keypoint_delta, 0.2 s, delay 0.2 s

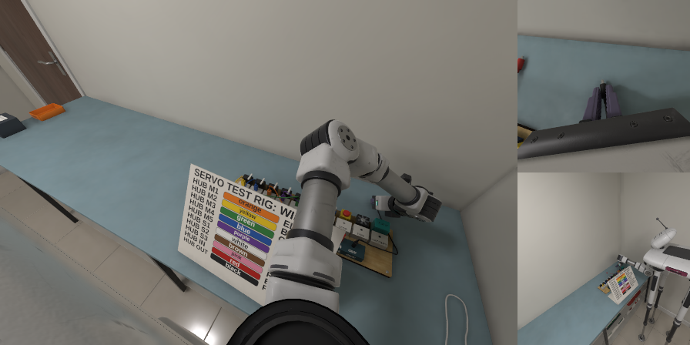R 447 622 464, 2 76 65, 100 1 -4, 10. Base. Camera 644, 0 71 71, 100 0 0

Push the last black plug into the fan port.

R496408531512544426491544424 B500500500
